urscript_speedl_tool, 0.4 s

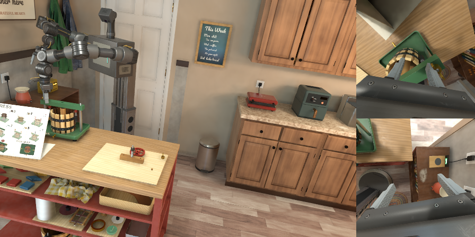R -1008 521 1990, -26 94 -22, -96 -27 -1, 110. L -809 656 1641, 0 100 0, -56 0 83, 55. Base. Camera 908, 5 38 92, 99 -13 0

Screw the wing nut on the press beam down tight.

speedl(in_tool([0.000, 0.000, 0.000, 0.00, 0.00, 0.00]), a=5) # right
rq_move(0) # right
speedl(in_tool([0.045, 0.067, 0.002, 0.00, 0.00, 0.00]), a=5) # left
rq_move(128) # left
set_base([0.000, 0.000, 0.000])
